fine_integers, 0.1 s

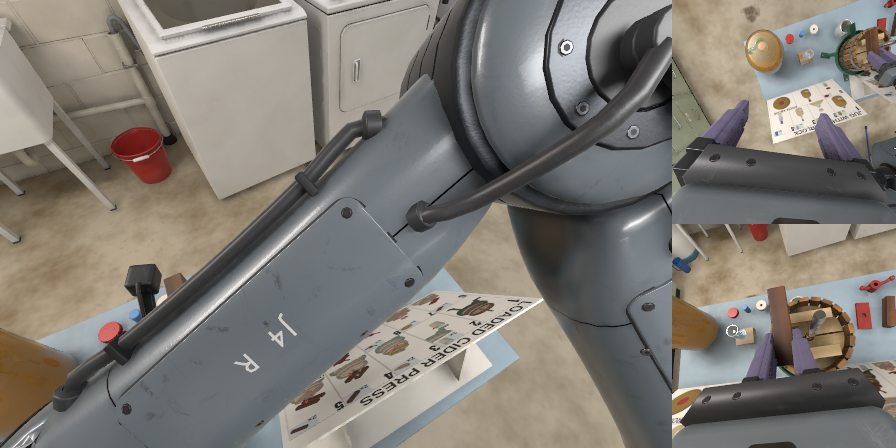R 456 79 280, 66 1 -76, 1 -100 0, 25. L 434 442 563, 18 -11 -98, -48 -88 1, 94. Base. Head -29 53. Camera 225 -36 705, 53 -29 -80, -48 -88 0
45582,7942,27960,-29392,-120,-10970,2515,43434,44203,56296,29659,-7493,3184,9400,0,0,0,-4992,9247

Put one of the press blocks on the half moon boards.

44843,7214,26963,-29452,-47,-10930,0,43439,44223,56308,29665,-7491,3186,9400,-3,-15,0,-4974,9246
